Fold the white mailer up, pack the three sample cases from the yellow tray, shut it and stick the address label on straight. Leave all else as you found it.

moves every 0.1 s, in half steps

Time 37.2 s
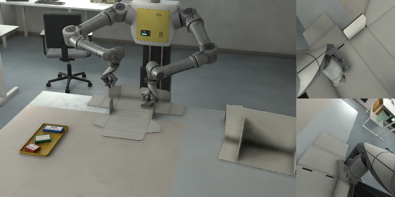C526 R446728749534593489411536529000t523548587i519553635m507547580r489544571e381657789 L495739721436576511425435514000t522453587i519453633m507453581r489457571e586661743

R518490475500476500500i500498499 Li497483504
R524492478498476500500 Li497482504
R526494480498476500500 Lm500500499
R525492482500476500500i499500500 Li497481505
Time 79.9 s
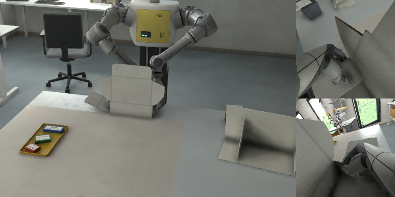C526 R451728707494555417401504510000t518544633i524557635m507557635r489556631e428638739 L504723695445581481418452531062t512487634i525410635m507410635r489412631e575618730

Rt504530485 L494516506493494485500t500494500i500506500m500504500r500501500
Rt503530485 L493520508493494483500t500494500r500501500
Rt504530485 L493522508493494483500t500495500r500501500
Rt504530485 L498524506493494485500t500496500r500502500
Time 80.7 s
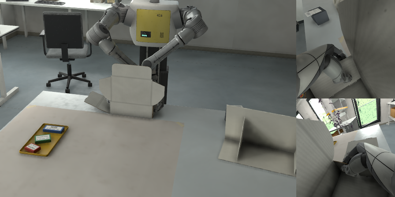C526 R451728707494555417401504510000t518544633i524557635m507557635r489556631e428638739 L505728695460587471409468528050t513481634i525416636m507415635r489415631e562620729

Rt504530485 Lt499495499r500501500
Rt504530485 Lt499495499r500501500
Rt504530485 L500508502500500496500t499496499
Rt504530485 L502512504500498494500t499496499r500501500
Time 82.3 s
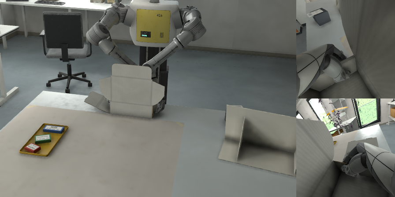C526 R451728707494555417401504510000t518544633i524557635m507557635r489556631e428638739 L508733696465589470408473527024t516468633i524428634m507427634r489421631e560623729

Rt504530485 L504500500t500489498i500508499m500503500
Rt504530485 L504500502t500488497i499509498m500504499
Rt504530485 L504500500t500485496i499510498m500505499r500501500
Rt504530485 L506500500t500483495i499510497r500501500
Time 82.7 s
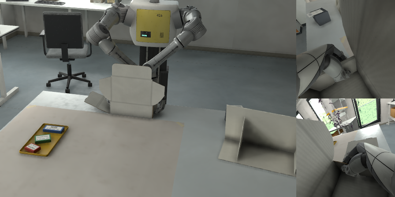C526 R451728707494555417401504510000t518544633i524557635m507557635r489556631e428638739 L508733696465589470408473527022t516468633i524431635m507430634r489423631e561623729

Rt504530485 Lt501482494i499510497m500505499
Rt504530485 L504502500500500498500t501480494i499511497r500502500
Rt504530485 Lt501478493m499505499
Rt504530485 Lt501478493i499512497r500502500
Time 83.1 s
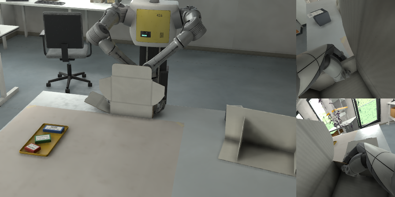C526 R450728707494555416401504510000t518544633i524557635m507557635r489556631e428638739 L508733696466589470407474527020t516467633i525431635m506431635r489425630e561623729

Rt504530485 L502502502498498498500t501477492i499512496r500502500
Rt504530485 Lt501476492i498513496m500505498
Rt504530485 Lt501475491i498513495r500502500
Rt504530485 L504502500t501474491i498514495m500506498r500502500
R502512500t504530485 Lt501473490r500502500
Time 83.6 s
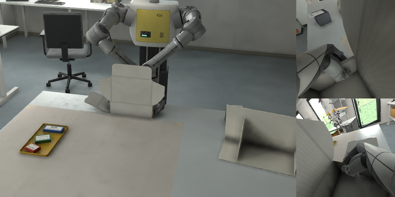C526 R451728707494555417401504510000t518544633i524557635m507557635r489556631e428638739 L508733696467589469407474526020t516467633i524432635m506431635r489428630e560623729

Rt504530485 Lt501472489i499515494m500507497r500502500
Rt502522490i498486494m499493497r500497499 Lt501472489r500502500
Rt501507498i500496499m500498499r500499500 Lt500478492i499512496m500505498
Rt500499500i500501500m500501500r500501500 Lt499482494i498509497m500504498
Lt499485496i498508498m500503499
Ri500501500m500501500r500501500 Lt499487496i499507498m500502499
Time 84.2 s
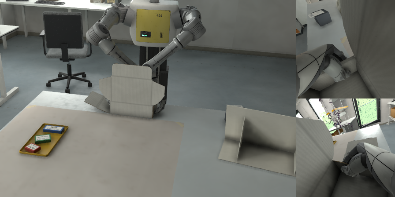C526 R451729707495556417401505509001t517541633i524559636m507559635r489557631e428638739 L509733696467589469407474526020t516468633i524432635m507431634r489430630e560623729

Rt500500499i500501500m500501500r500502500 Lt498488497i499506499
Rt500497500i500503500m500504500r500504500 Lt498489497
Rt499493500i500508499m500508500r500509500 Lt498489498i499505499m500501500
Rt499492501m500507500 Lt498490498
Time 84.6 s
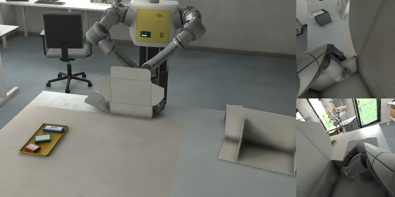C526 R451729707495556418401505509011t516537633i524564635m507564635r489564631e428638739 L509733696467589469407474526021t515469634i524432635m507431635r489430630e560623729

Rt499496501i501505500m500504500 Lt498490498i500504499
Ri501501501 Lt498490497
Lt498490497
Lt498490497
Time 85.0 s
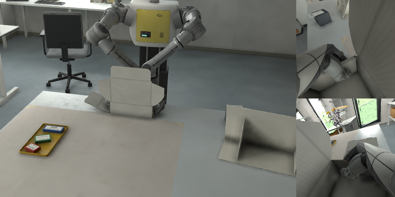C526 R451729707495557418401505509016t516535634i525567636m507567635r489567632e428638739 L509733696467589469407474526021t515469634i525432635m507431635r489430630e560623729

Lt498490497
R500504500490500501500 Lt498490498i500503499
R498488502488494497500e510488497 Lt498490498
R496472502488486493500e512458495 Lt497490498
R496460502491484491500 Lt497490498e496504500
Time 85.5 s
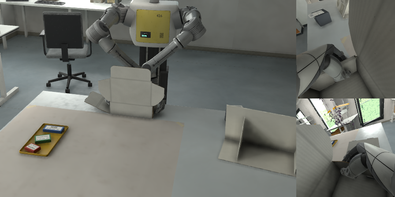C526 R451726707501554416400508504016t516535634i525567636m507567635r489567632e429633738 L509733695467589469407474526021t515469634i525432635m507431635r489430630e560623729

R496454502495484490500 Lt497491498
R488448505505484488500 Lt497491497
R477444512515486487500e424424526 Lt497491497
R469440518525488486500e409412541 Lt497491497
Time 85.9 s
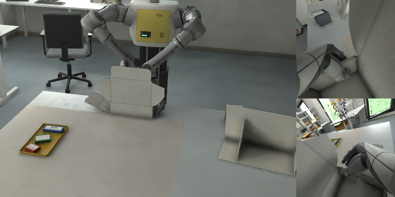C526 R449716708516556419402517493016t516535634i525567636m507567635r489567632e419619741 L509733695467589469407474526021t516468633i525431635m507431635r489430630e560623729

R464444521533492486500e406408553 L500502502498500498500t497491498i499504499
R460450519535492485500e405410565 L498504502493496491500t497492498
R454462519533492482500e406424573 L496506504485492485500t497492498
R445480516530490476500e401446583 L494508502481490483500t497492498
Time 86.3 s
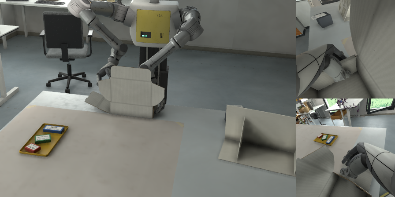C526 R440706713527571435405530493016t516535634i525567636m507567635r489567632e399600754 L509733695473589463405481525021t516468633i525431635m507431635r489430630e555624729

R437500509526488472500 L494510502481490481500t497492498
R431518505523488468500e395498594 L496512500479488480500t497492498
R428528502519486465500e396526598 L496512498481490483500t497492498e449538510
R426532502517486465500e404540597 L498510498489494489500t496492498e472532504
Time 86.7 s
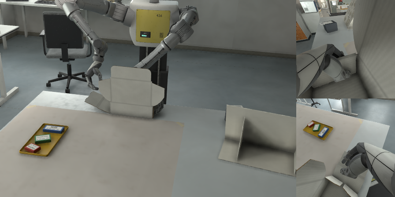C526 R427709715549572451415552492016t516535634i525567636m507567635r489567632e377599774 L508734695487586450402497519021t516468633i525431635m507430635r489430630e543628731

R428534502517486467500e421548588 Lt496492498
R432532503517488467500e436556577 Lt496492498i500505498
R430532499515488467500e442572574 Lt496492498
R426532498515488467500e446584574 Lt496492498
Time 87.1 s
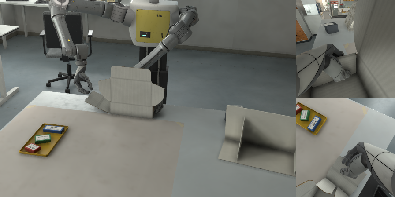C526 R414716716569563465430571493016t516535634i525567636m507567635r489567632e363610791 L508734695489585448402498518022t516468633i525430635m507430635r489430631e543629731

R424536500515488465500e459588559 Lt496492498m500503499
R436548501515488465500 Lt496492498i499505499
R456562499513490467500 Lt496492498
R488574499510494475500 Lt496493498
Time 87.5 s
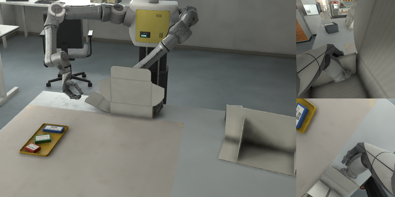C526 R401725716585548478450587497016t516535634i525567636m507567635r489567632e357627798 L508734695489585448402499518022t516468633i525430635m507430635r489430631e543629731

R512572499509498487500 Lt496493499
R518548501504500494500 Lt496493499
Lt495492499
Rm500507502 Lt495492498
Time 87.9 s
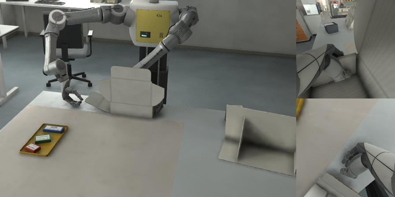C526 R401733716587545480454589499013t516535634i525567636m507560634r489567632e358635796 L508734695489585448402498518022t515468634i525431635m507430635r489430631e543630731

Rm500509502 Lt495492498
Rm500510503 Lt496488497i500507499m499504499
Rm500511503 Lt497478492i499513496m499507497r500502500
Rm499513503 Lt499469488i498517494m499509496r500503500
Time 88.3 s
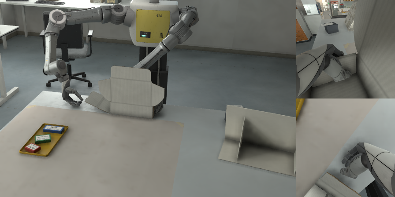C526 R401733716587545480453589499013t516535634i525567636m507561634r489567632e358635795 L508734695489585448402498518021t516468633i525431635m506431635r489430631e543630731

Rm499513503 Lt499469488i498517494m500509496
Rm499514502 Lt499470488i498518493m500510496r500504499
Rm500515502 Lt498472489r500504499
Lt498474490r500504499
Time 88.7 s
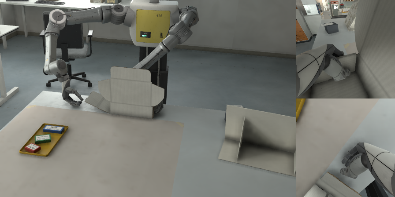C526 R402733716587546480453588499014t516535634i525567636m506563634r489567632e359635795 L508734695489585448402499518013t517462632i526433634m507433634r489432630e543630731

Rm500516503 Lt497476491i497517494m499510497r500504499
Rm500516503 Lt497478491i497517494m499510497r500504499
Rm500516503 Lt496480491i497517494r500504499
Lt496480491i497516494m500509497r500501500
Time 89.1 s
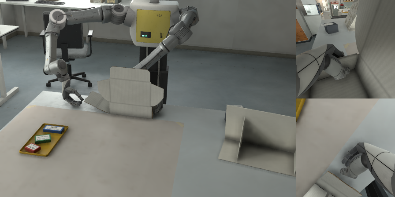C526 R402733716587546480453588499015t516535634i525567636m506564635r489567632e359634795 L509735694490585448402499518004t518457631i525437633m506437633r489436630e542630731

R506514504501500492500m500516502 Lt495480492
Rm500517502 L498508502498500502500t495481492i498515495
L498514502494502504500t495482492i499514495m499507497r500501500
Lt494482492i499513495
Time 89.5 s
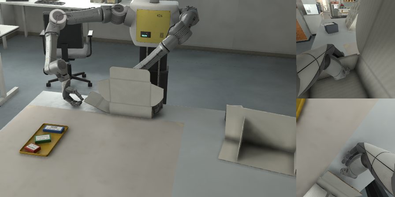C526 R402733716587546480453588500015t516535634i525567636m506566635r489567632e359634795 L509735695489583446402499518004t517458632i525438634m507437633r489436630e542631731

Rm500516502 L498512500t494483493m499506498
Lt493483493i497512495
Lt493483493
L498512500500500498500t495488495i498509497m500505498
L498514500497502492500t498496498i500503499m500502499e492526503
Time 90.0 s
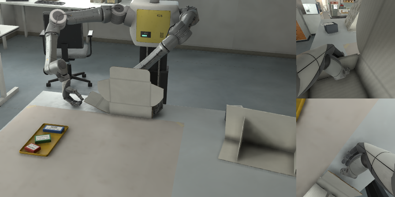C526 R402733716587546480453588500016t516535634i525567636m506566635r489567632e359635795 L509735694489583445402499519004t517458632i525438634m506438633r489436630e542631732

L500518498493504485500t500501500i501500500m500499500r500499500e488538505
L502518498491502481500i501499500e477540508
Rm500517503 L502516498490502479500m500498500r500498500
L502516496486502479500t500499499i500498500m500498500r500498500
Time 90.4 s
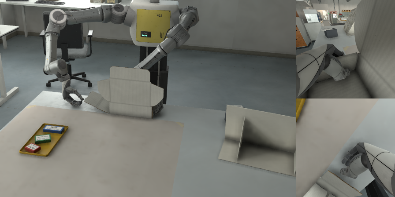C526 R402733716587546480453588500016t516535634i525567636m506566635r489567632e359634794 L509735694497582443403512522010t517463632i526437634m506437633r489435630e539635732

L502518496482500479500t500499499i500496500m500497500r500496500
L504518494478500478500t500499499i500496500m500497500
L502518494476500478500
Rm500515501 L502520494474498478500r500499500
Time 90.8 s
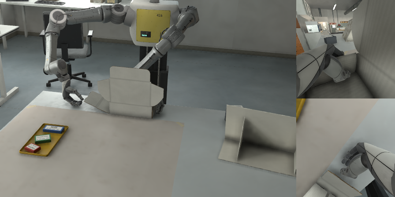C526 R402733716587546480453588499016t516535634i525567636m507568636r489567632e359635794 L510734694507578438407528524019t516468633i526433634m506433633r489432630e532638735

L502522494471496480500t501493498
L504524494471494486500t502490497
L504528494471494492500t502487497e478566520
R504518504m500515502 Lt503485496
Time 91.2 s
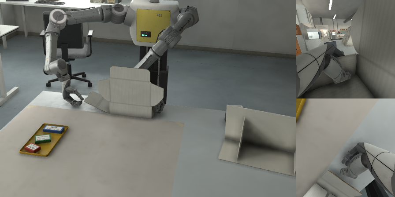C526 R402733716587546480453588499016t516535634i525567636m507567635r489567632e359635794 L511733693513573433410537523024t515473633i526433634m506433633r489431630e529640736

Lt503483496
Lt504481495
Lt504480495
Lt503484496i500496501m500495501r500496501
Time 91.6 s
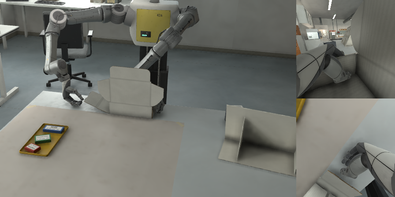C526 R402733716587546480453588499016t516535634i525567636m507567635r489567632e359635794 L511734693513574434410537524020t515469633i526433634m506433633r489431630e530641736

L504528494476490496500t502490498i500491501m500490502r500491501
L504526494478490496500t500498499i499487501m500487502r500488501
Rm499515502 L504520496484492497500t500501500
L502514496490494497500t500502500r500495500
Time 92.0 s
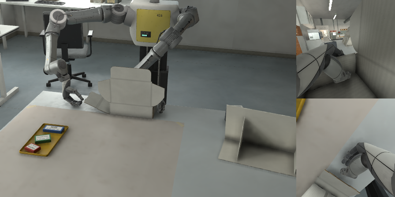C526 R402733716586546480453588500016t516535634i525567636m506567635r489567632e359635794 L511734693515575435410538523035t515471633i525420635m506420635r489419631e530641736

L498506498494494496500t499503501i500498500m500498500
L496500498496496496500t499504501
Rm500515502 L496502498492496497500t499505501
L498506500490496499500t499506500
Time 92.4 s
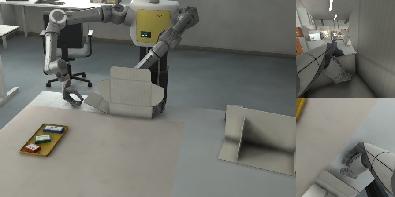C526 R402733715586546480453588500016t516535634i525567636m506567635r489567632e359634794 L511734693517575436411539522041t514476634i525419635m507419635r489418631e529641736

L500512502488498499500t499505500
Rm501515502 L502516500486500501500
L502520500484498501500
L502524500482498501500
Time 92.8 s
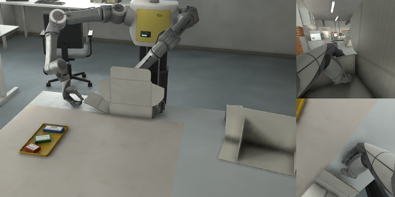C526 R402733716587546480453588500016t516535634i525567636m507567635r489567632e359634794 L511733693517572433410540520045t514480634i525419635m507419635r489418631e528642737

L502528500482500503500
L502532498480500502500
hold
hold
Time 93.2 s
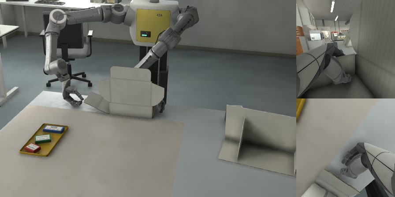C526 R402733716587546480453588499016t516535634i525567636m507567635r489567632e359635794 L511733693517573433410539521045t514480634i525419635m507419635r489418631e528642737

hold
Rm499515502
Rt500501500i500498500m500506501r500499500 Lt500498500i500501500m500501500r500501500
Rt500504499i500497499m500501500 L504528496480498502500t500499500i499500500m500499500r500504500
Rt501509498i499494498m500498499 L504524496484498501500t501491499i499505500m500502500
Rt500501500i500500499m500503501 L504516496488500499500t500499500i500501500m500501500r500501500
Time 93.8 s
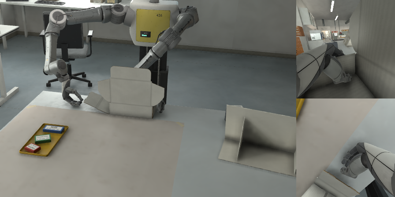C526 R401734716587546480453588500007t517538634i525563635m507560634r489566632e359635794 L511734693517574435410539521042t514477634i524420635m507419635r489421631e529642736

Rt500498501i500502501 L502508498494500500500t500499500m500500501r500501500
Rm500509503 L494500500498500506500t501488498i500507499m500504500
Rm500510503 L488492503503500512500t500500501i500501500m500501500
Rt500499500m500511503 L489486507511498517500t500497500i500502500m500502500
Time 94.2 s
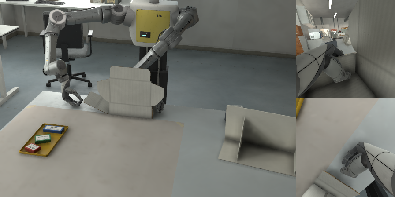C526 R401734716587546480453588500009t516537634i525565636m506559634r489566632e358635795 L509733693514577438409535523030t515470633i525425635m506422635r489422631e530639735

Rm500512503 L497482512517496519500t499507501i500497501
Rm500513503 L501484512521496520500
Rm500514503 L503486512525496520500
L505488512524498522500
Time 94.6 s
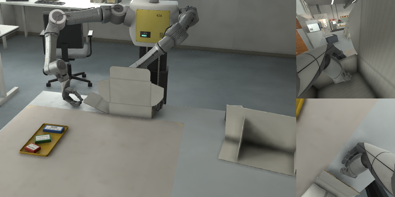C526 R402733716587546480453588500011t516536634i525565636m506562635r489566632e358634795 L509731696504587451405518524038t514476634i525422636m506422635r489422631e539632732

Rm500513502 L507490511524498522500
Rm500513502 L507490511524496522500
Rm500514502 L507490511525496520500
L507492511525498520500
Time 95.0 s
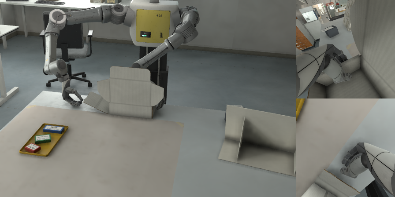C526 R402733716587546480453588500012t516536634i525565636m506563635r489566632e359634795 L509729699491594467403499523038t514476634i525422636m506422635r489422631e552628730

L507492511525498520500
Rm500514502 L506496506515498513500
hold
Rm500514503
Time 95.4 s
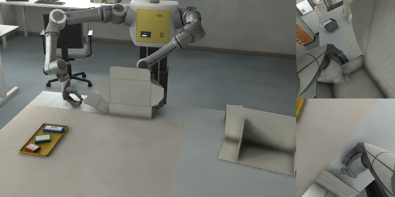C526 R402733716587546480453588500012t516536634i525565636m506564635r489566632e359634795 L510728701482596477403487521038t514476634i525422636m506422635r489422631e560627729

hold
Rm500515503
hold
L502502500
L504502500
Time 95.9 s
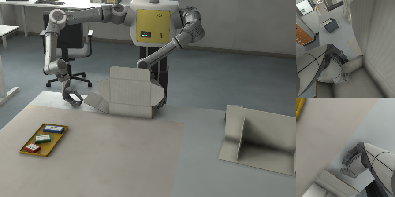C526 R402733716587546480453588500013t516536634i525565636m506565636r489566632e359634795 L510728701482596477403487521038t514476634i525422636m506422635r489422631e560627729

hold
hold
hold
Rt500497500i500502500m500517501r500503500 L496498496502496502500t501496500i500504500m500503500r500502500
R510516505t499494500i500506500m500521500r500506500 L492498493502494502500t501495500i500506500m500505500r500504500
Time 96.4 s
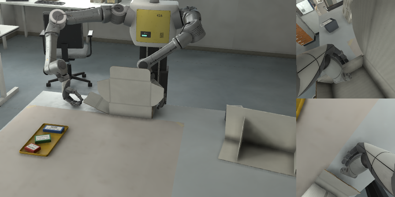C526 R402733716587546480453588500013t516536634i525566636m506565635r489566632e359634795 L510728701482596477403487520037t514476634i525423636m506422635r489423631e560627729

R525518494501498490500t498491500i500509500m500526500r500509500 Lt501495500i500506500m500505500r500504500
R541522483501496486500t498489500i500511500m500531499r500510500 L498500500t501496500i500506500m500505500r500504500
R556522478499494482500t498489500i500511500m500535498r500511500 Lt501496500i500506500m500505500r500504500
R566518475498492478500t498489500i500511500m501533498r500511500 Li500506500m500505500r500504500
